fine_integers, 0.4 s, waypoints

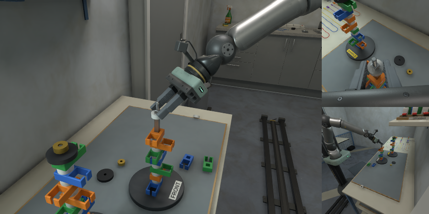R 662 240 284, 56 55 -62, 70 -72 0, 29. Base. Camera 496 734 566, 27 -84 -46, -95 -32 2
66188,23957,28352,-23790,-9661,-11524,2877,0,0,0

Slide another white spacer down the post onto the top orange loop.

66193,23957,24162,-23723,-9624,-11623,0,-2,-54,-1
